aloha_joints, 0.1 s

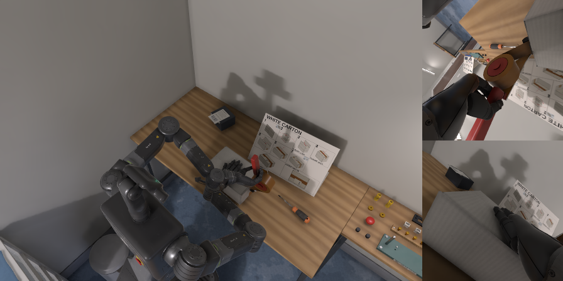R joints 59 14 -94 94 -5 -71 90, 514 53 849, 42 7 -91, 89 15 42, 28, tips 52 105 75, 27 144 97, 5 154 101, -17 145 97, -40 123 85. L joints 98 10 -107 106 15 -60 -18, 533 -104 1084, 100 3 0, -2 84 54, 13, tips 27 -36 123, 19 -68 127, 4 -59 123, -12 -55 120, -28 -60 109. Torso joints 327. Base. Camera -134 -522 2273, 42 45 -78, 70 -71 -3
[1.712, 0.180, -1.868, 1.857, 0.256, -1.054, -0.307, 0.13, 0.027, -0.036, 0.123, 0.019, -0.068, 0.127, 0.004, -0.059, 0.123, -0.012, -0.055, 0.120, -0.028, -0.060, 0.109, 1.035, 0.247, -1.635, 1.639, -0.090, -1.248, 1.571, 0.30, 0.052, 0.105, 0.075, 0.027, 0.144, 0.097, 0.005, 0.154, 0.101, -0.017, 0.145, 0.097, -0.040, 0.123, 0.085, 0.327, 0.000, 0.000, 0.000]

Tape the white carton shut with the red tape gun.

[1.561, 0.280, -1.796, 1.894, -0.032, -1.008, -0.083, 0.00, 0.008, -0.055, 0.114, 0.021, -0.045, 0.119, 0.005, -0.058, 0.122, -0.012, -0.054, 0.120, -0.028, -0.060, 0.109, 1.031, 0.246, -1.633, 1.624, -0.060, -1.240, 1.565, 0.26, 0.049, 0.105, 0.076, 0.026, 0.141, 0.100, 0.004, 0.149, 0.107, -0.018, 0.143, 0.100, -0.040, 0.123, 0.085, 0.329, 0.000, 0.000, 0.000]
